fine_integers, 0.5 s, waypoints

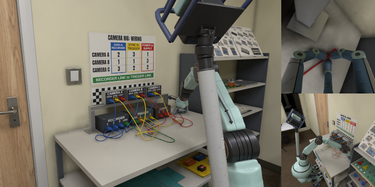R 603 -368 857, 50 -27 -82, -4 -96 28, 11, tips 0 -12 132, 12 7 132, -12 7 132. Base. Camera -403 773 1296, 77 -61 -20, -62 -79 0
60349,-36845,85720,27523,488,7453,1064,0,-1201,13231,1238,727,13242,-1160,707,13230,0,0,0

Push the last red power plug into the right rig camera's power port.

60283,-36854,85565,27529,484,7427,0,0,-632,12988,681,347,12942,-448,313,12931,-2,1,0
